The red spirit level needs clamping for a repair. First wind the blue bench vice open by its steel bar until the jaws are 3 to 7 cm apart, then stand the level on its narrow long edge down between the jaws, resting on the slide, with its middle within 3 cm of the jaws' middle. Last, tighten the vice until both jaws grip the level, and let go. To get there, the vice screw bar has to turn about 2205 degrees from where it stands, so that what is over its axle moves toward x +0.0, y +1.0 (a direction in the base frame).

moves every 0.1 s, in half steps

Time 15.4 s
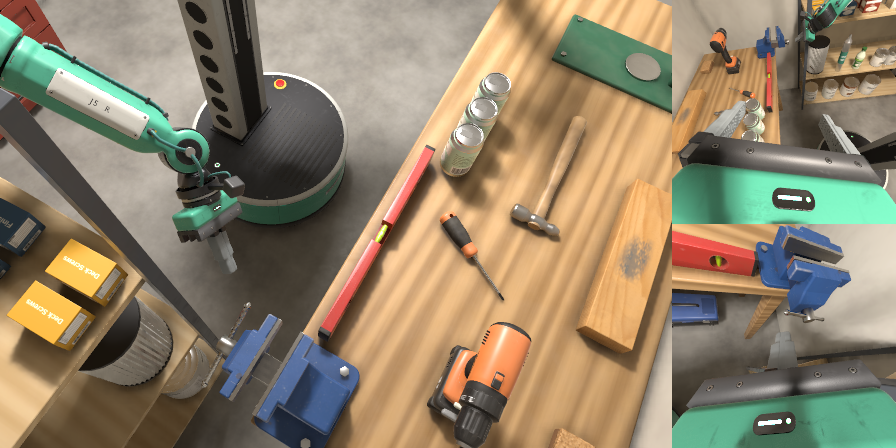C566 R463711322532567433451451428000e374620380 L564646454459552425424526560110e588689556

R528492529523510445540e465526527
R534494528515512444540
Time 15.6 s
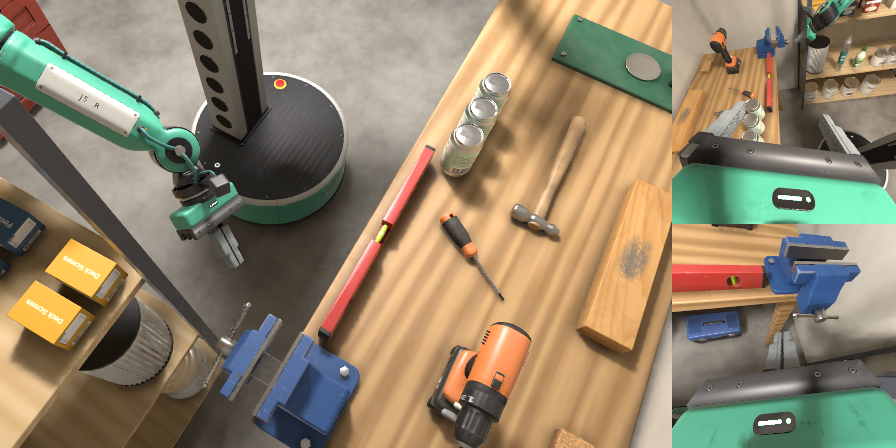C566 R466711324542565437441468426012e370622383 L564646454459552425424526560110e588688556

R544492528511514443540
R554494527511518445526
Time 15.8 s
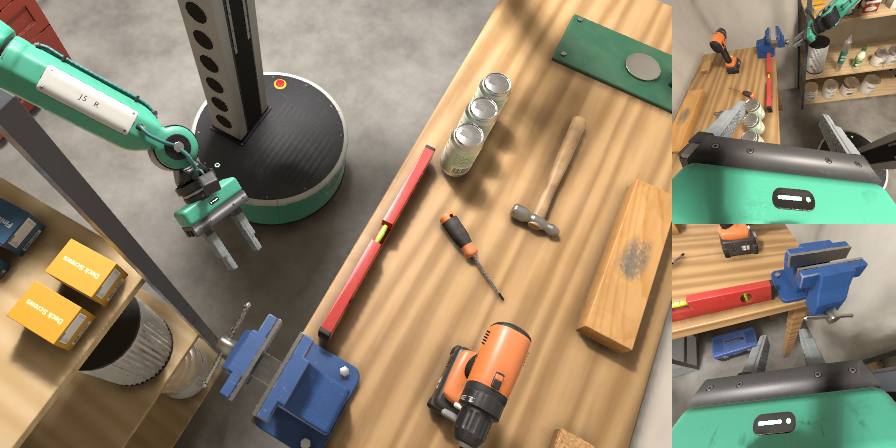C566 R470711327552558437432484429052e367629385 L564646454459552425424526560110e588688556

R568492530514524450500
R584492534520530455500e537562458 Le500500500
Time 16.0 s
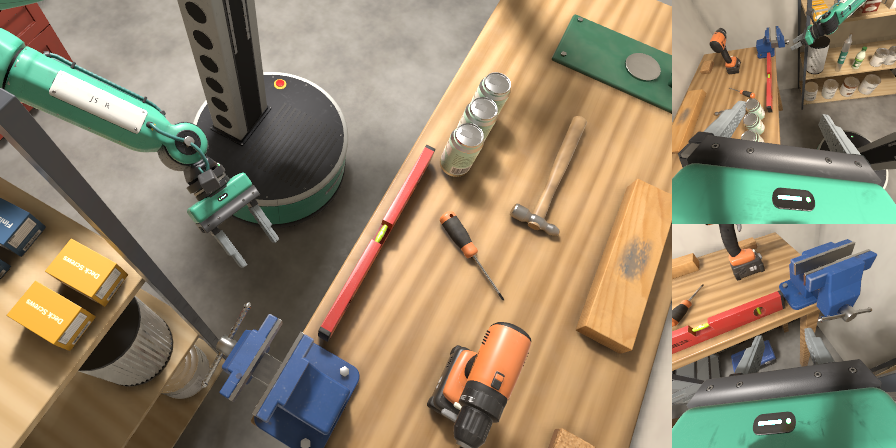C566 R476710329557551435424501434060e368636383 L564646454459552425424526560110e588688556

R595490538525534461500
R597492540529538472500
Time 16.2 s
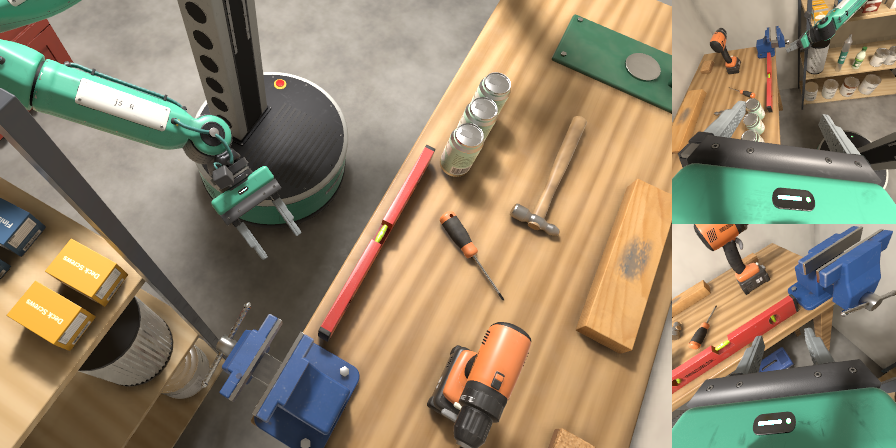C566 R486710333556548433418518445060e374641377 L564646454459552425424526560110e588688556

R596494546533538483500
R595496548536538492500
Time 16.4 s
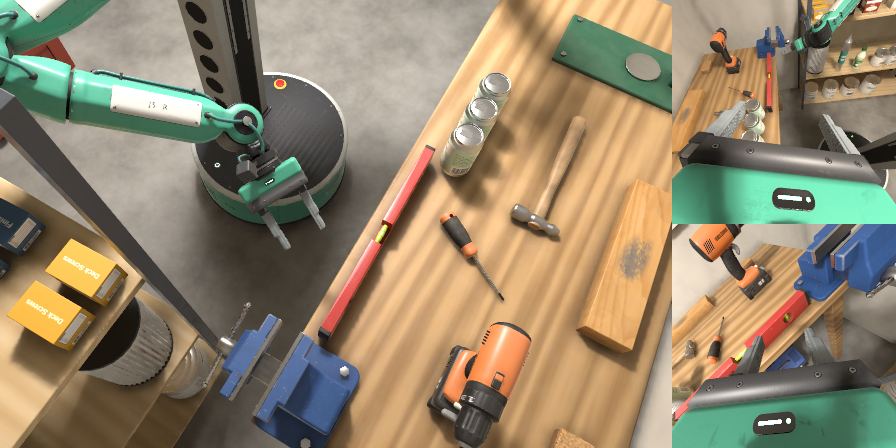C566 R497710337550552431413529459060e386642368 L564646454459552425424526560110e588688556

R593498550537538498500
R592500554536540502500
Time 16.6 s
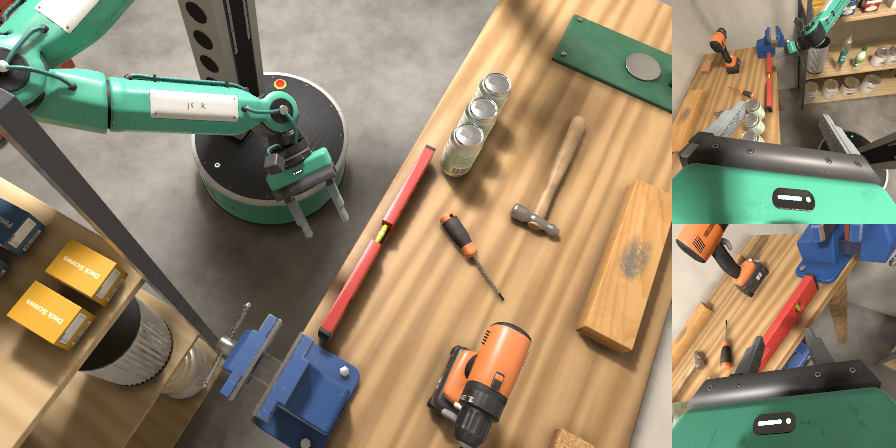C566 R506710342542561432410535476060e400641360 L564646454459552425424526560110e588688556

R590502557535540508500e674478442
R589502561535540512500e677472460 Le500498502
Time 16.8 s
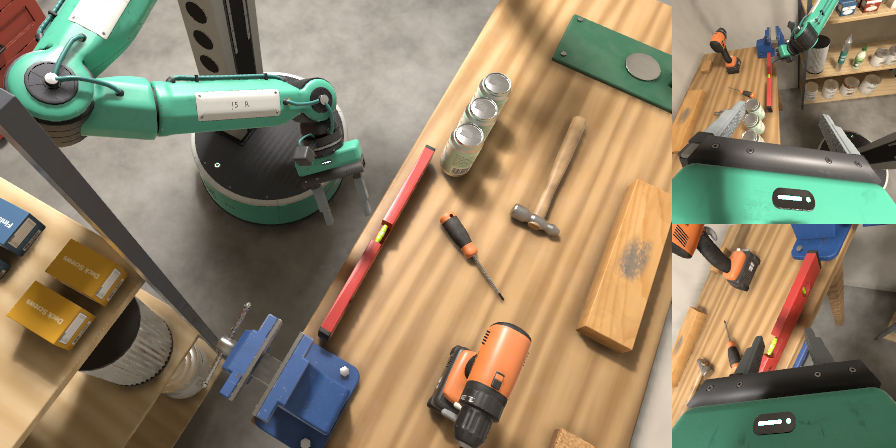C566 R516710348531570436407535494060e418639354 L564646454459552425424526560110e588688556

R587504565532540513500e674472476
R582508568532540517500 L497500504e499506494
